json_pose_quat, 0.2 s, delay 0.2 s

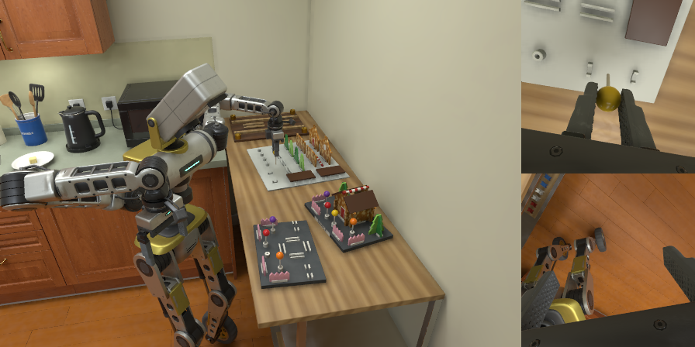R 287 -319 301, 0 0 -100, 0 -100 0, 110. L 148 525 137, -1 0 -100, 66 -75 -1, 23. Base. Camera 851 -803 914, -44 74 -51, 87 49 -3
{"right": {"position": [0.287, -0.319, 0.301], "rotation": [0.000, 1.000, 0.000, 0.000], "gripper": 0.110}, "left": {"position": [0.148, 0.525, 0.137], "rotation": [0.003, -0.935, -0.355, 0.002], "gripper": 0.023}, "base": [0.000, 0.000, 0.000]}

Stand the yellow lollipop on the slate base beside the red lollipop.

{"right": {"position": [0.288, -0.319, 0.302]}, "left": {"position": [0.206, 0.440, 0.150], "rotation": [-0.003, -0.938, -0.348, 0.004], "gripper": 0.019}}
